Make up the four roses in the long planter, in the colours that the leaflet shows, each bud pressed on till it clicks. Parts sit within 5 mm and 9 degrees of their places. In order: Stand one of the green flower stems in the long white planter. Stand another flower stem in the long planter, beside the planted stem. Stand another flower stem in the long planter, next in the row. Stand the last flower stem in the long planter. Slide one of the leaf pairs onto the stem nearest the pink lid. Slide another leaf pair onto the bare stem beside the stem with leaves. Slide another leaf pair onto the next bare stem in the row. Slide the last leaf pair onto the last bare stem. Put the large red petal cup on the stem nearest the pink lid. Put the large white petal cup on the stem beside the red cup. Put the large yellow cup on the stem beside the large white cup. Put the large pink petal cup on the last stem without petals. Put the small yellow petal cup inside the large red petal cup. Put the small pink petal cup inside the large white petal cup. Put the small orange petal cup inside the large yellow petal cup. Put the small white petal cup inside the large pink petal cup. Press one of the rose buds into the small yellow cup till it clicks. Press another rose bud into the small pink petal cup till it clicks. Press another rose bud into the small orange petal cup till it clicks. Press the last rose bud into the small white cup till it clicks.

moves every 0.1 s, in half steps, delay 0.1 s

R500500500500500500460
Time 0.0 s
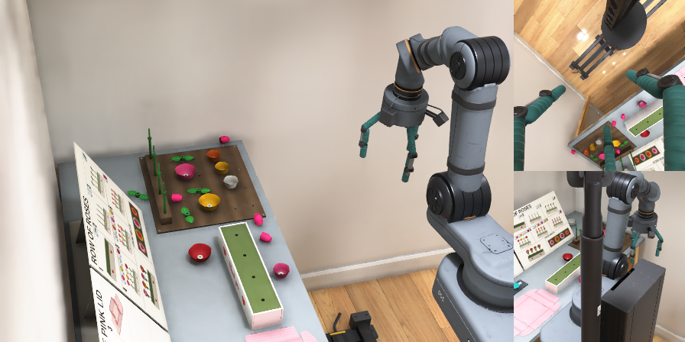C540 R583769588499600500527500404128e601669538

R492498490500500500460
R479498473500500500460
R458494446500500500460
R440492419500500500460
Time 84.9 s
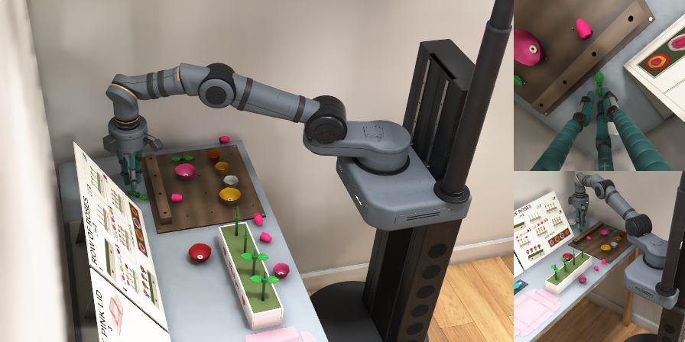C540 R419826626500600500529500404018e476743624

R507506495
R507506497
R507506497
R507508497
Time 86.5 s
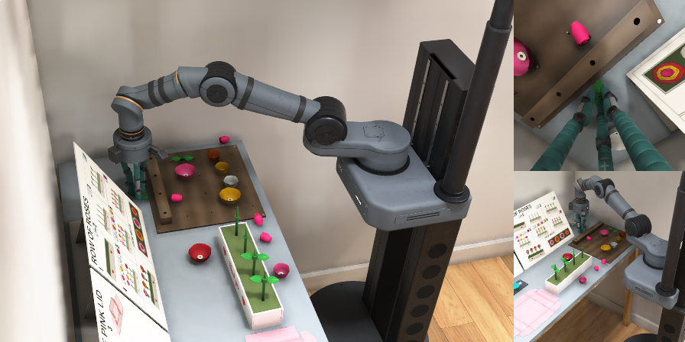C540 R421833625500600500529500404018e477741623

R500500500
hold
hold
hold
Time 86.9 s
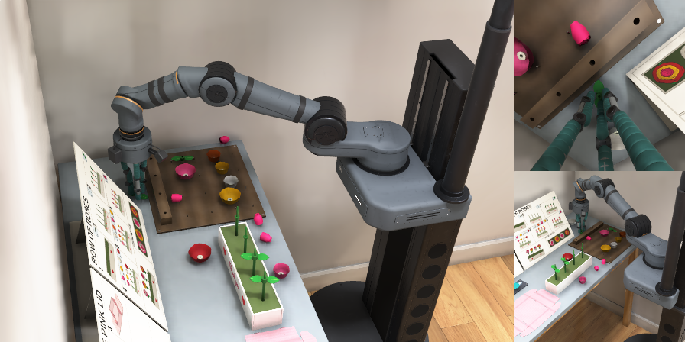C540 R421833625500600500529500404018e477741623

hold
hold
hold
R500500500500502500491
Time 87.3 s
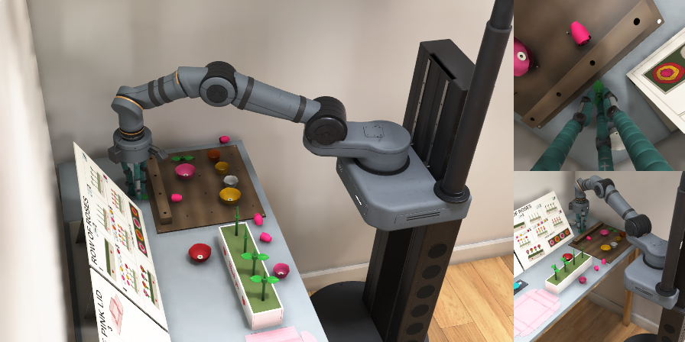C540 R421833625500600500529500404018e477741623

hold
hold
hold
hold
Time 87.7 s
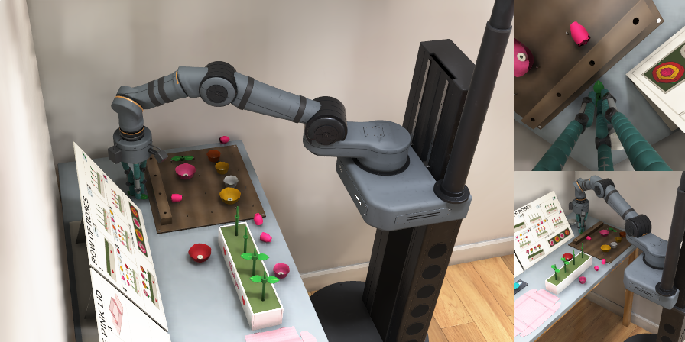C540 R421833625500600500528500404013e477741623

R500500500502500500496
R500500500502500500504
R500500500
hold
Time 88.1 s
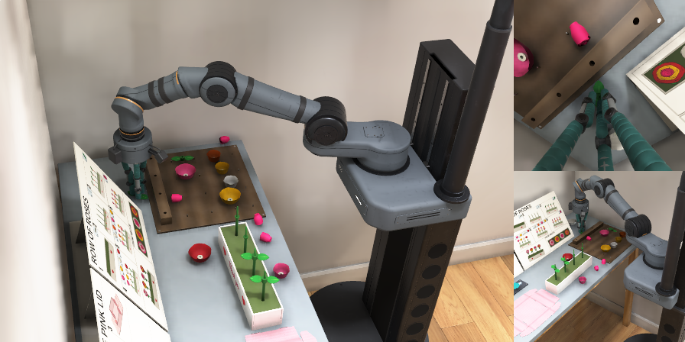C540 R421833625500600501528500404012e477741623

hold
R500480500
R500454500
R507430495500498500500
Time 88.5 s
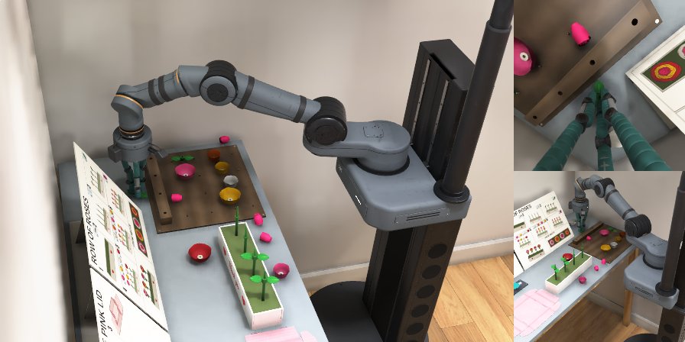C540 R421828625500600500528500404012e478738623

R515418487
R536420465500496498500
R557432443498492498500
R573450426500490498500
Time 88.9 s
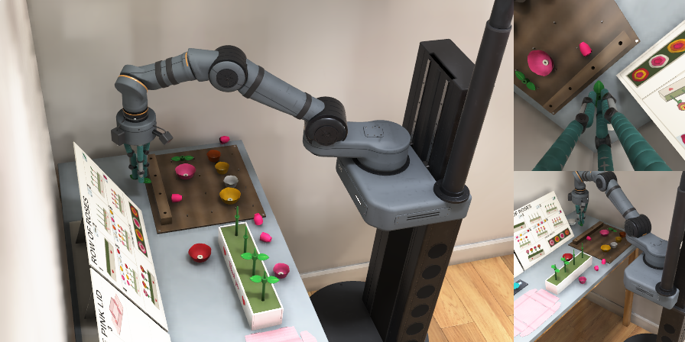C540 R428812618499600500532500405012e486724619

R583464420500488498500
R586472414500488498500
R588472415501490496500
R588470415501488496500
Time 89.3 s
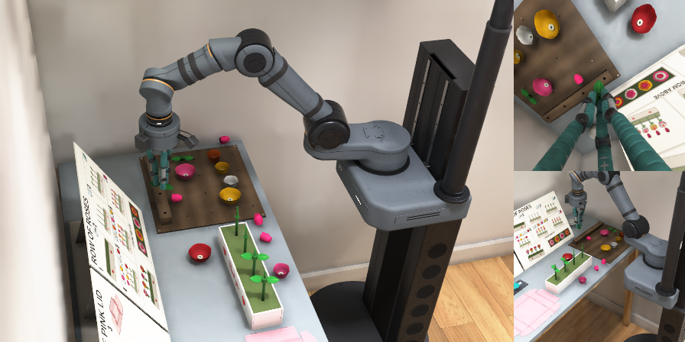C540 R446805601499600500539501408012e501709609

R586470414498488498500
R586472416498488498500
R588472417501488496500
R588472415501490496500
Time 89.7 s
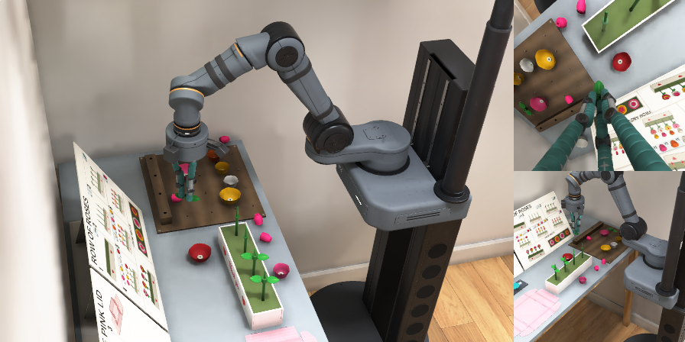C540 R465798583499600500547501412012e516700600

R586472414500490498500
R586472414500488498500
R584472416500488498500
R578474423498490498500
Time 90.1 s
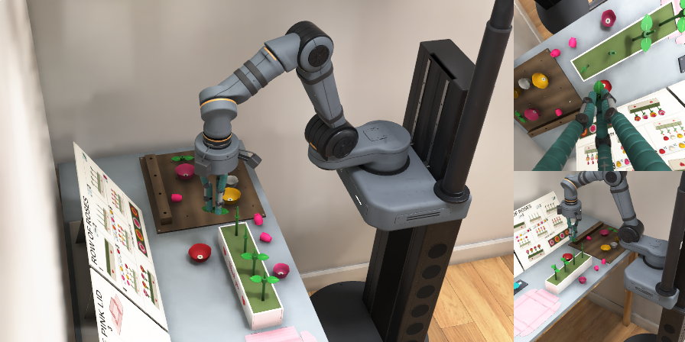C540 R483792565499600500554501416012e530696593

R567478435498490498500
R551488452
R534498466500496498500
R518508481
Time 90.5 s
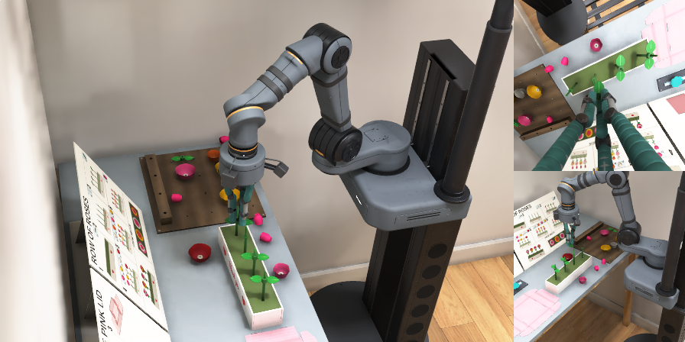C540 R495789554500600500559500419012e536695590

R506512493
R500508498
hold
R500500500
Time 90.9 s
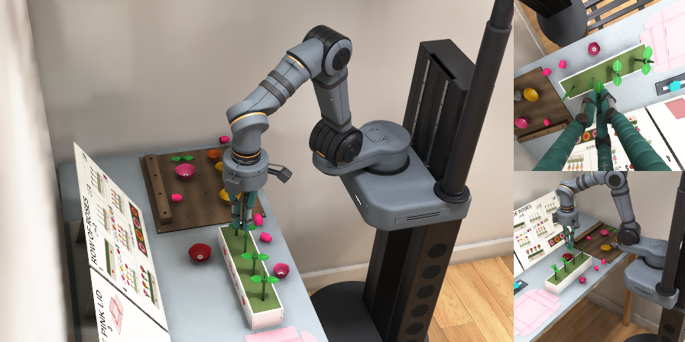C540 R496791553500600500559500419012e536695589

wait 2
R502502502
R503502507
R502502509
R502504509
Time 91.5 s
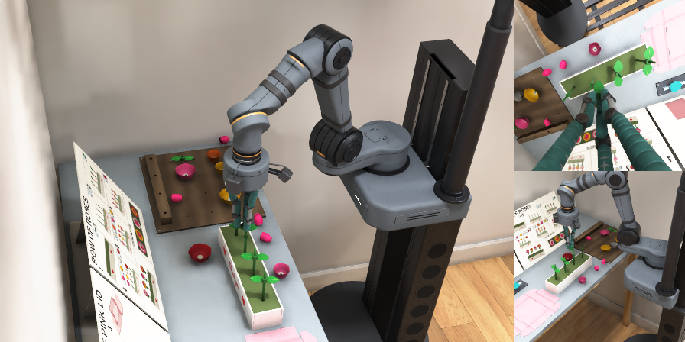C540 R496791554500600500559500419012e537695590

R504504511
R504504511
R504502509
R504504509500502500500
